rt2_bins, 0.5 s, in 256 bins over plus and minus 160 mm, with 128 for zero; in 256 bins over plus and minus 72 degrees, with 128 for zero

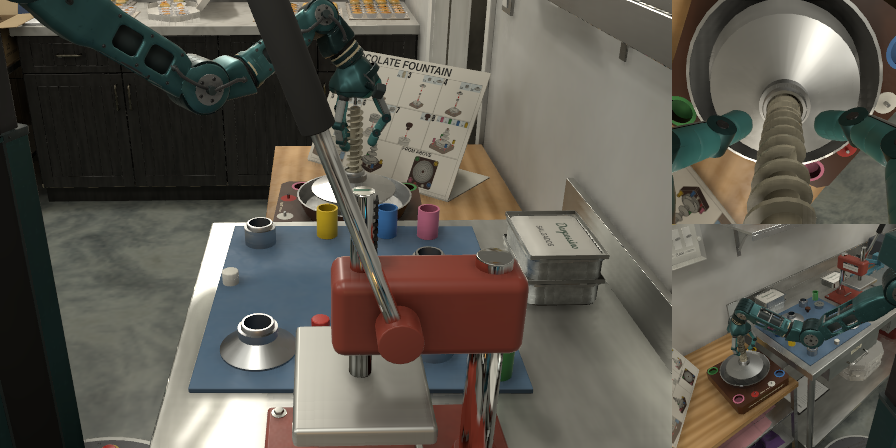R 404 476 978, 0 2 -100, -93 -36 0, 50, tips 0 -33 152, 28 16 152, -29 17 153. Base. Camera 916 -831 1458, -35 83 -43, 92 39 0

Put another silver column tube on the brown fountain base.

0 128 128 140 128 128 128 142 128 125 128 131 130 128 125 129 128 128 128 128
